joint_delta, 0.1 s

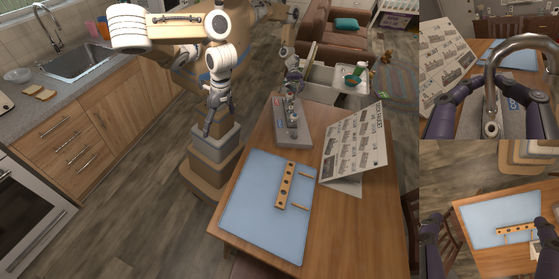R joints 150 49 -128 127 -78 35 69, 295 -337 1163, 0 0 -100, 0 100 0, 126, tips 0 -74 146, 0 74 147. L joints 53 75 -122 99 40 32 147, 346 297 966, 56 -80 -23, -82 -57 -5, 11, tips 0 14 145, 0 -13 146. Torso joints 592. Base. Camera 610 -738 1663, -44 48 -76, 76 65 -2

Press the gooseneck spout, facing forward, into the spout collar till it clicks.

Rt500500500i500500500 L500500500500500500501489t500488495i500517492 B500500500
